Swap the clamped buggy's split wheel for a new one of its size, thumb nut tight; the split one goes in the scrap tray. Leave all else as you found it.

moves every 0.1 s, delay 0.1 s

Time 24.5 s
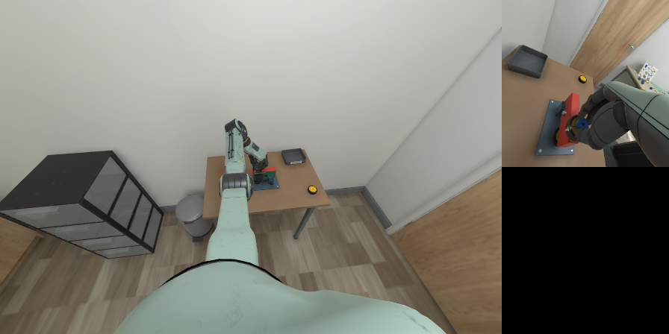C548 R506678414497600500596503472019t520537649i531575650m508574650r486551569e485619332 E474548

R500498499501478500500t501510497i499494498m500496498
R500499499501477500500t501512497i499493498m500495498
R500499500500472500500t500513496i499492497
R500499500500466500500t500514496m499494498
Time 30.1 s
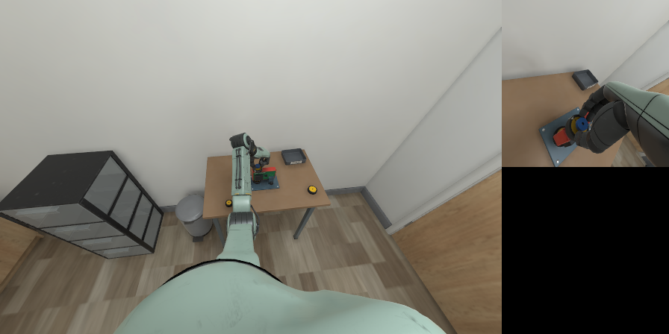C547 R507678413496600500585503552032t519531648i530582650m508582650r486549580e490645312 E474548

R499499500498536499500t501502500i500496500m500497500
R499499500499530499500t501505500i500495500m500494500
R500499500499526499500t500509500i500495500m500495500
R500499500499525500500t500503500i500494500m500495500
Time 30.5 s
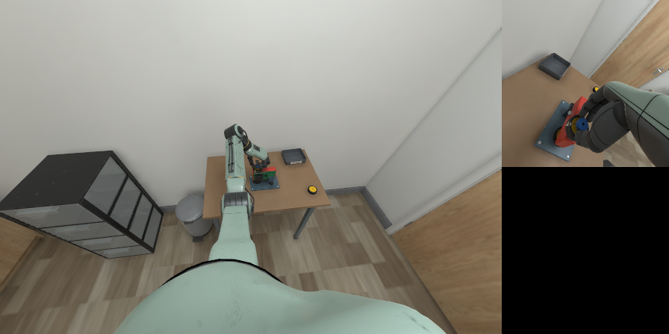C548 R506678414497600501600503501027t519533648i530579650m508579650r486549580e486632324 E474548

R500499500500519500500t500498500i500494500m500495500
Rt501503499i500497499m500498499r500500499
Rt502511497i499496498m500497498r500500496
R499500500499500500500t503517496i499495498m500496498
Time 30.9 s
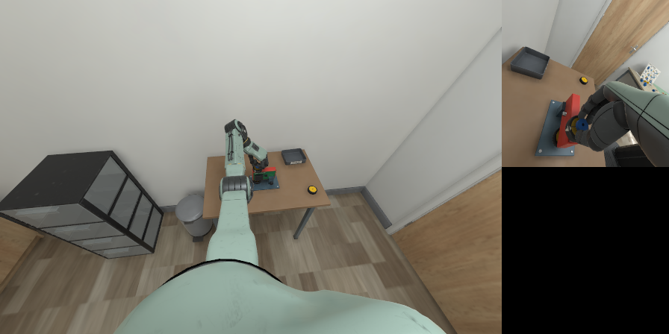C548 R506678414498600501597503474021t518534648i531575651m508574650r486549580e485622331 E474548

Rt502513497i499496499m500497499r500500496
Rt502510498r500500497
Rt502509498i499494498r500500497
Rr500501497
